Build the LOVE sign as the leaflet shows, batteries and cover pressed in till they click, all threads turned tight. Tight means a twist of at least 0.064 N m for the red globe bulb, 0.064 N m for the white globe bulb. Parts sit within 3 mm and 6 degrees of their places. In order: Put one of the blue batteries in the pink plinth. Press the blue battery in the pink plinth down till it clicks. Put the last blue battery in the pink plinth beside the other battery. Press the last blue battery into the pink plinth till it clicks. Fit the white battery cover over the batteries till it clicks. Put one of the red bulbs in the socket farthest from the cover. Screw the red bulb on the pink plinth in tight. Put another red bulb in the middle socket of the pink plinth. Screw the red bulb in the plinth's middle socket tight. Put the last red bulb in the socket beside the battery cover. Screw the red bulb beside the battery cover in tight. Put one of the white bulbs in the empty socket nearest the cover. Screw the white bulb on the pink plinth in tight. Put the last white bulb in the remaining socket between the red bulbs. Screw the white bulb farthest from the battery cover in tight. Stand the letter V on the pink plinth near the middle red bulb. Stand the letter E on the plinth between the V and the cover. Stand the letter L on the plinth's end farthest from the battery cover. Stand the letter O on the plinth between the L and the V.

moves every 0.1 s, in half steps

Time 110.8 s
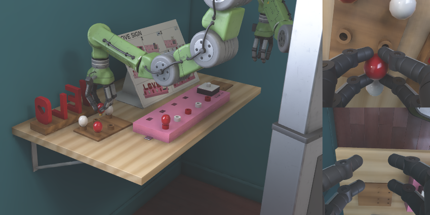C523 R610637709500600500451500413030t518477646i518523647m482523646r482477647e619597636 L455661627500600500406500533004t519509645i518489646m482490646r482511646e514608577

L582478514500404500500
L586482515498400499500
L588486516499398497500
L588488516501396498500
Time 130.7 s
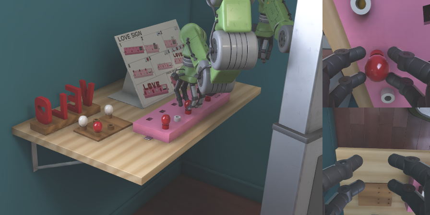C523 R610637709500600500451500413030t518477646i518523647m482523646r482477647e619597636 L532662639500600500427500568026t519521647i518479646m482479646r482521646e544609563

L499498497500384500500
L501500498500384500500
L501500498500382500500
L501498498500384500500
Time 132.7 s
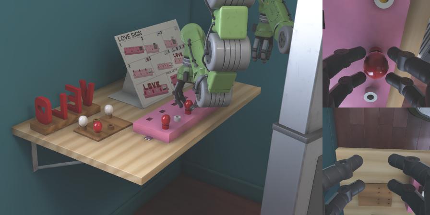C523 R610637709500600500451500413030t518477646i518523647m482523646r482477647e619598636 L532662639500600500590500457026t519521647i518479646m482479646r482521646e544621566

L501498498500478500500
hold
hold
hold
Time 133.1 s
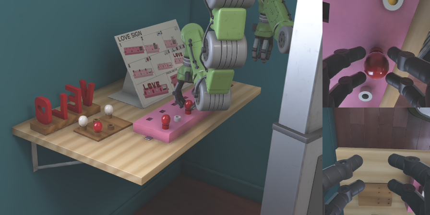C523 R610637710500600500451500413030t518477646i518523647m482523646r482477647e619598636 L532662639500600500594500466026t519521647i518479646m482479646r482521646e544624567

Lt499496499i500503500m500503500r500498500
Lt499494499i500504500m500504500r500496500
Li500504500m500505500
Lt500496500i500504500m500505500r500496500
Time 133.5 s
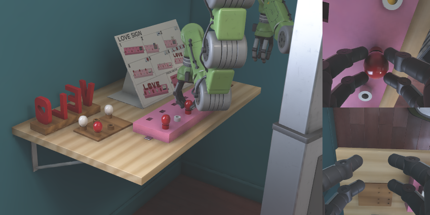C523 R610637709500600500451500413030t518477646i518523647m482523646r482477647e619598636 L532662639500600500594500465018t518516646i518482646m482483646r482517646e544624567

Lt500501500i500504500m500505500r500496500
Li500499500m500505500r500496500
L499498497i500499500m500505500r500496500
Lm500505500r500496500
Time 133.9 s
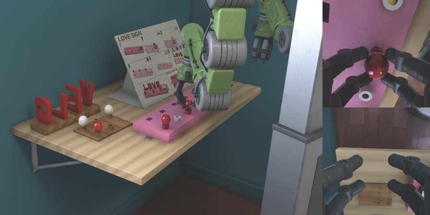C523 R610637710500600500451500413030t518477646i518523647m482523646r482477647e619598636 L532662639500600500594500465019t518517646i518483647m482488646r482514646e544624567

Lm500505500r500496500
Lm500505500r500496500
Lm500505500r500496500
Lr500496500
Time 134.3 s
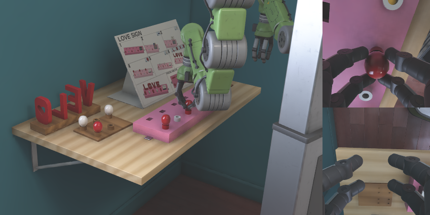C523 R610637709500600500451500413030t518477646i518523647m482523646r482477647e619598636 L532662639500600500594500465019t518518646i518483647m482493647r482509647e543624567

Lt500499499i500503499m500503498r500498499
Lt500495498i500508497m500507496r500494497
L501500498500510500500r500494497
L501500498500552500500t500496499i500506498
L501498498500592500500
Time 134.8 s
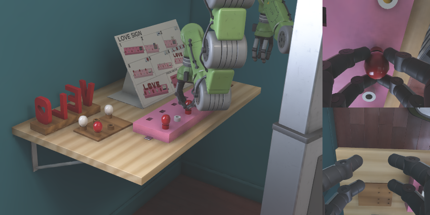C523 R610637709500600500451500413030t518477646i518523647m482523646r482477647e619598636 L532662639500600499587500450015t518516646i518485646m482495646r482508646e544624567

L501498498500610500500
L501498498501614498500t500496499i500507498m500507497r500494497e501500498
Re501492498 L501498496501616498500i500508498m500508497r500493497e499500502
L501500496500616500500t500496499i500509497r500492497
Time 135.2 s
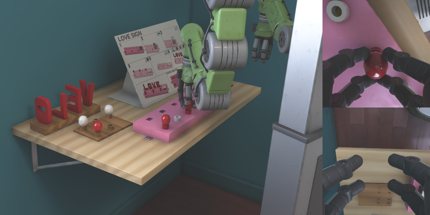C523 R610637710500600500451500413030t518477646i518523647m482523646r482477647e619597636 L532662639500600500521500402014t519514645i518485646m482495646r482507645e544623567

L503500497500616500500i500510497m500509497r500492497
L504500495500614500500t500496499m500509496
L502500494500614500500
L502500494498614499500
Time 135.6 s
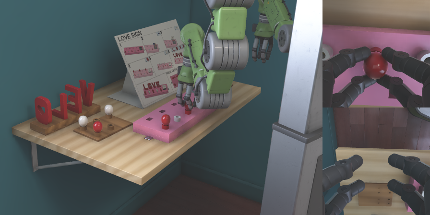C523 R610637710500600500451500413030t518477646i518523647m482523646r482477647e619597636 L532662640499600500440500420012t519513646i518485646m482495646r482507646e544622567

L503500492498614499500
L503500492500614500500
L501500492500614500500
L501500490498614499500
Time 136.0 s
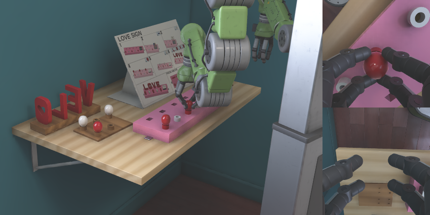C523 R610637710500600500451500413030t518477646i518523647m482523646r482477647e619597636 L532662640500600500400500493012t519514646i518486646m482495646r482507646e544620566

L499500489498614499500
L499500491500614500500t500495498i500509496m500510496r500491496
L497500490500614500500i500509497
L497500490500616500500r500490496
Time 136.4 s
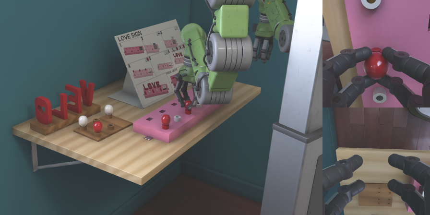C523 R610637710500600500451500413030t518477646i518523647m482523646r482477647e619597636 L533662640500600500430500571011t519514646i518487646m482496646r482508646e544618565

L494500492500614500500
L494500492500614500500
L494500494499614502500
L494500494499614502500
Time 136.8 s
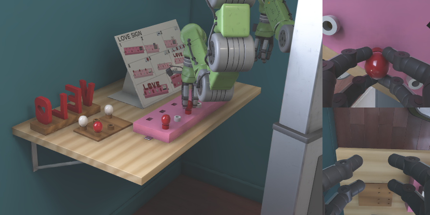C523 R610637710500600500451500413030t518477646i518523647m482523646r482477647e619597636 L533662639500600500507500600011t519514646i518487646m482496646r482508646e544615565

L495500496500614500500
L495500496500614500500
L495500496500614500500
L497500497500614500500
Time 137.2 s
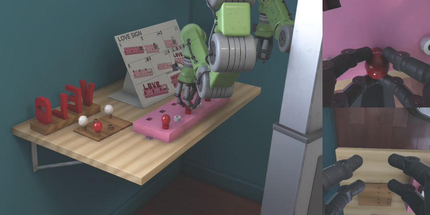C523 R610637709500600500451500413030t518477646i518523647m482523646r482477647e619597636 L532662639500600499580500560011t519514646i518487646m482496646r482508646e544612564

L497500497500614500500t499494498i501507497m501508496r500490496e501492498
L499500497500604500500
L499500497500562500500t499497499i501505498m500506497r500493497
Li501507497r500492497
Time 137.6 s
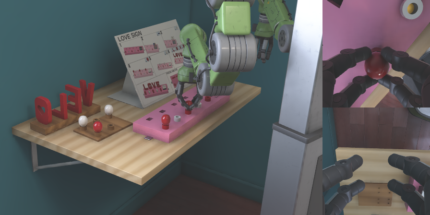C523 R610637709500600500451500413030t518477646i518523647m482523646r482477647e619597636 L532663639500600499600500495011t519512645i518486646m482497646r482509646e544611564

Lt499497499i501509497m500507497r500491497
Li501510496m500508496r500490496
L499500497502506501500i501510496r500489495
L499500497500520500500t498496498i502510496
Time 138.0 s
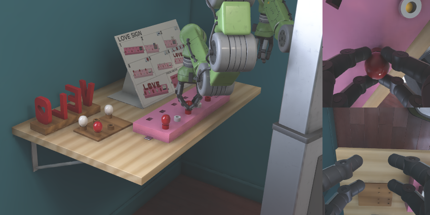C523 R610637710500600500451500413030t518477646i518523647m482523646r482477647e619597636 L532663639500600500600500493010t519513646i518486646m482497646r482509646e544611564

L499500497500530500500i502510496
L499500497500522500500t498497499i502510497r500489496
Li502509496
hold
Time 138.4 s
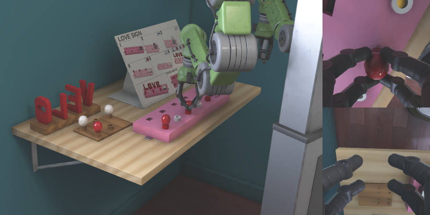C523 R610637710500600500451500413030t518477646i518523647m482523646r482477647e619597636 L532663639500600500598500479009t519512645i518486646m482499645r482510647e544610564

hold
L499498497501518498500
L499498497500532500500
L499500496500524500500
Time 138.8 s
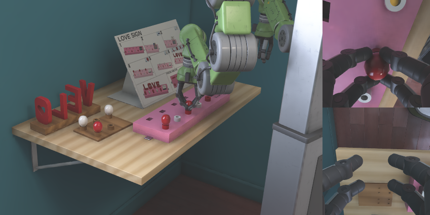C523 R610637710500600500451500413030t518477646i518523647m482523646r482477647e619597636 L532663639500600499594500466007t519510645i518487645m482499645r482510647e544610564

hold
hold
Lt499499499i500508498
Lt499501500i500505499m500500499r500493496
Lt499506501i500498500m500489501r500502498
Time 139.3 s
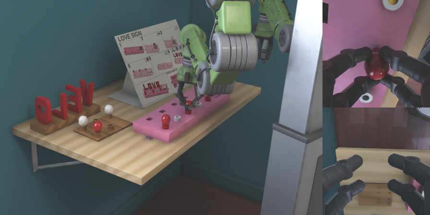C523 R610637710500600500451500413030t518477646i518523647m482523646r482477647e619597636 L532663639500600500594500465008t520511645i518487646m482499645r482511647e544610564

L501498498t499509502i500494501m500482502r500508499
Lt499508502i500494501m500481502r500509500
Lt499505501i500495501m500484501
Lt499502500m500493500
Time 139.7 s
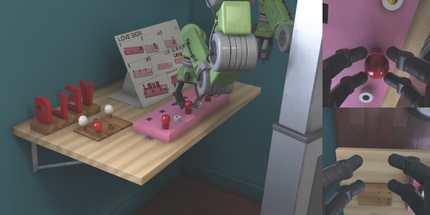C523 R610637709500600500451500413030t518477646i518523647m482523646r482477647e619597636 L532663639500600500593500464023t519520647i518481646m482480646r482519646e544609564

Lt499500500i500499500m500499500r500501500
hold
hold
L501478496t500501500i500499500m500499500r500502500
L498454495500498500500m500499500
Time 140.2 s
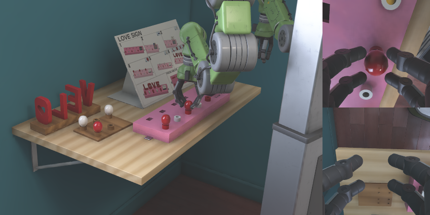C523 R610637709500600500451500413030t518477646i518523647m482523646r482477647e619597636 L532660639500600500593500464024t518520647i518480646m482480646r482520646e544609564

L482432490500492500500r500501500
L462424481500482500500
L431446466500466500500
L403474450500452500500
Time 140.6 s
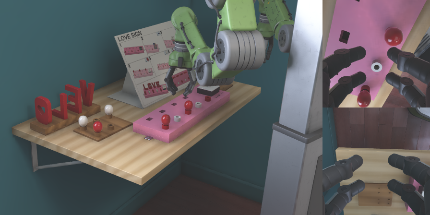C523 R610637709500600500451500413030t518477646i518523647m482523646r482477647e619597636 L521647634500600500598500482025t518521647i518479647m482479646r482521646e543602563

L391494443500446500500
L388506444499444502500
L388514444497444501500
L390516445497444501500
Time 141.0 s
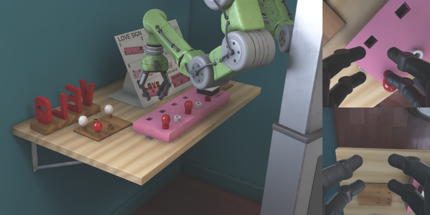C523 R610637709500600500451500413030t518477646i518523647m482523646r482477647e619597636 L497648623501600500597499524025t518521647i518479647m482479646r482521646e540603561

L390520445499446502500
L390522445499446502500
L391522443499444502500
L393522444499444504500
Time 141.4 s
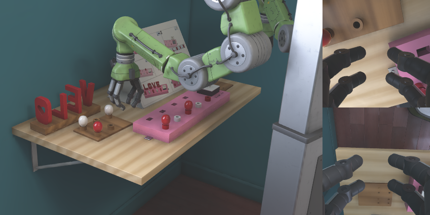C523 R610637709500600500451500413030t518477646i518523647m482523646r482477647e619597636 L476652613501600500583499556025t518521647i518479647m482479646r482521646e532605562

L396524447499448504500
L406524453499454502500
L426524462499464502500
L450522474499476502500
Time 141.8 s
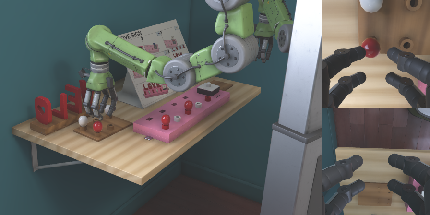C523 R610637709500600500451500413030t518477646i518523647m482523646r482477647e619597636 L456658603501600500559499581025t518521647i518479647m482479646r482521646e522606564

L475512487501486503500
L493502495
hold
hold
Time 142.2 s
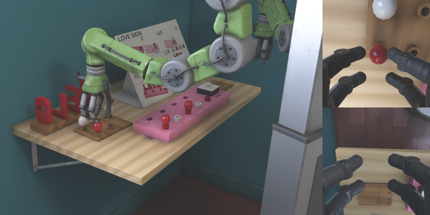C523 R610637709500600500451500413030t518477646i518523647m482523646r482477647e619597636 L453659602500600500554500584025t518521647i518479647m482479646r482521646e520607564

hold
hold
L500500500
hold
L502498501
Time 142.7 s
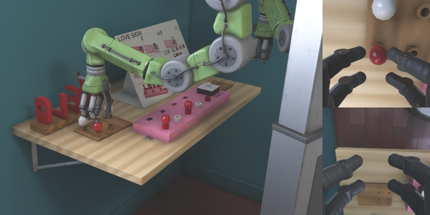C523 R610637709500600500451500413030t518477646i518523647m482523646r482477647e619597636 L453660602500600500554500584025t518521647i518479647m482479646r482521646e520607564

hold
hold
hold
L503522499t500498499i500502499m500502499r500498499
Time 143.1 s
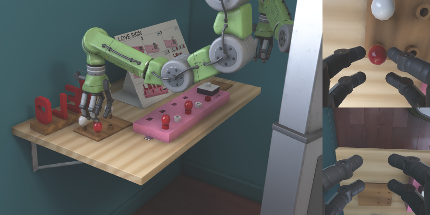C523 R610637709500600500451500413030t518477646i518523647m482523646r482477647e619597636 L453660602500600500554500584025t518521647i518479647m482479646r482521646e520607565

L502542501t500494498i500508498m500507498r500492498
L502544501t500499500i500502500m500501500r500498500
L502532501499500502500t500497499i500505499m500505499r500495499
L503516499t500502501i500497501m500498501r500503501
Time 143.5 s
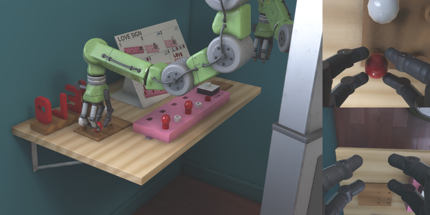C523 R610637709500600500451500413030t518477646i518523647m482523646r482477647e619597636 L453669603500600500554500584017t518517646i518484646m482483645r482516645e520610565

hold
Lr500503501
L503500499
Lt500498500i500502500m500502500r500498500
Lt500496500i500504500m500504500r500496500
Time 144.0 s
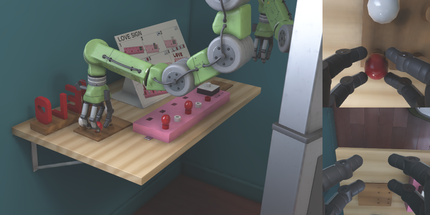C523 R610637709500600500451500413030t518477646i518523647m482523646r482477647e619597636 L454669602500600500554500584021t518518646i518481646m482482646r482519646e521610564

Lt500495500r500496500
Lt500496500i500504500m500504500r500496500
L501498498t500496500i500504500m500504500r500496500
Lt500496500i500504500m500504500r500496500
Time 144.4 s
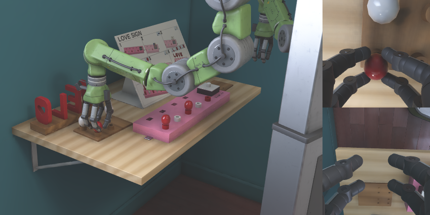C523 R610637709500600500451500413030t518477646i518523647m482523646r482477647e619597636 L453669603500600500554500584011t518513646i518486646m482486646r482514646e521610564

Lt500501500i500504500m500499500r500496500
Lt500498499i500503499m500503499r500497499
Lt500495498i500507497m500508497r500493497
Lt500492497i500509496m500511496r500491496
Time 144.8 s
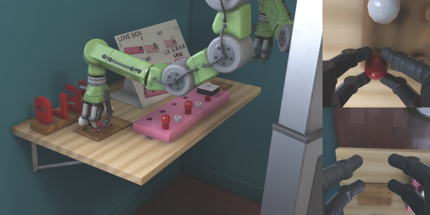C523 R610637709500600500451500413030t518477646i518523647m482523646r482477647e619597636 L453669602500600500554500584008t518512646i518488646m482487646r482512646e521610564

L501496498
L501484498
L506472502500496500500
L523466514500474500500
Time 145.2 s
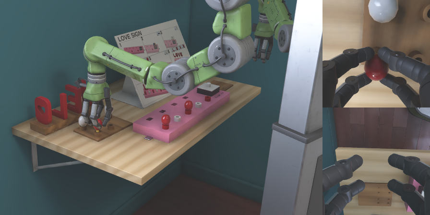C523 R610637709500600500451500413030t518477646i518523647m482523646r482477647e619597636 L454666603500600500553500585004t519509645i518490645m482488646r482512646e521609564

L543468528500448500500
L561472542500422500500
L577478554500402500500
L583484559500394500500
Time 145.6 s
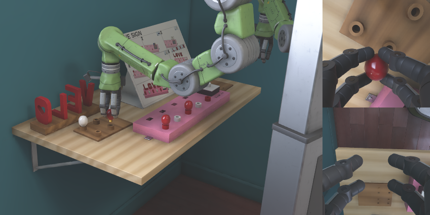C523 R610637709500600500451500413030t518477646i518523647m482523646r482477647e619597636 L466660611499600500502500600004t519509645i518490645m482488646r482512646e527610565

L585486559501392498500
L583488559501392498500
L583490559500394500500
L585490559502392501500
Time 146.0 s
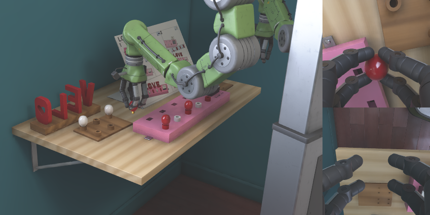C523 R610637709500600500451500413030t518477646i518523647m482523646r482477647e619597636 L485657624499600499429500571004t519509645i518490645m482488646r482512646e532613567

L584490557503392499500
L582490556501392498500
L583492559501392498500
L583492559503392499500
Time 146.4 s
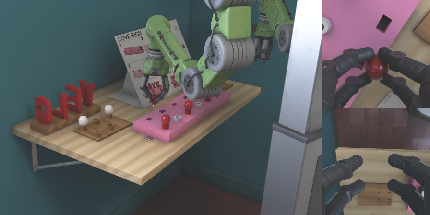C523 R610637709500600500451500413030t518477646i518523647m482523646r482477647e619597636 L503655637499600499400499498004t519509645i518490645m482488646r482512646e536616572

L583492559503392499500e514502532
L583492559503392499500e515492537
L584492557501394498500
L584492557501392498500
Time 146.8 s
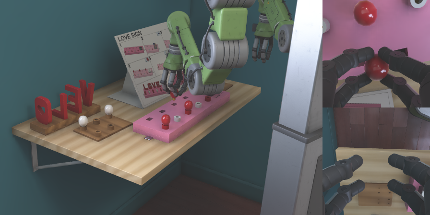C523 R610637709500600500451500413030t518477646i518523647m482523646r482477647e619597636 L522654650499600499432499427004t519509645i518490645m482488646r482512646e539616579

L583494559503390499500
L582494558503392499500
L580494555503394499500
L578496555503398499500
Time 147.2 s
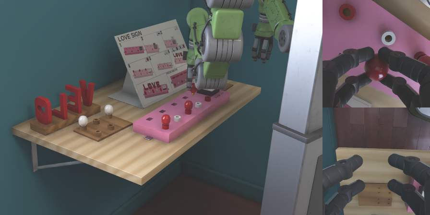C523 R610637710500600500451500413030t518477646i518523647m482523646r482477647e619597636 L540653663500600499506499400004t519509645i518490645m482488646r482512646e544615590

L572498550502406501500
L556502539503424499500
L540504526503446499500
L519504511503470499500
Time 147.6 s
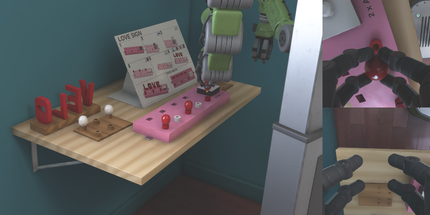C523 R610637710500600500451500413030t518477646i518523647m482523646r482477647e619597636 L553654672499600499559500419004t519509645i518490645m482488646r482512646e549612598

hold
L499498497
hold
L499500497
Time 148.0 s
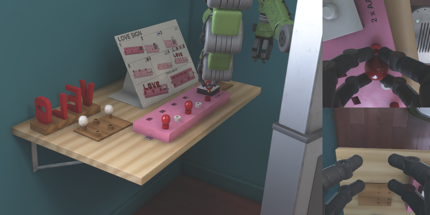C523 R610637709500600500451500413030t518477646i518523647m482523646r482477647e619597636 L554654673500600500563500422004t519509645i518490645m482488646r482512646e549612598

L497514497
L494526498
L496524499
L499518497
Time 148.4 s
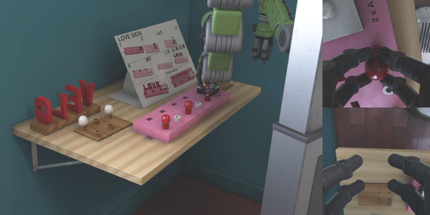C523 R610637710500600500451500413030t518477646i518523647m482523646r482477647e619597636 L553658673500600500563500422004t519509645i518490645m482488646r482512646e549612597

L499516496
L499514496500508500500
L499506497500546500500
L498504495500590500500
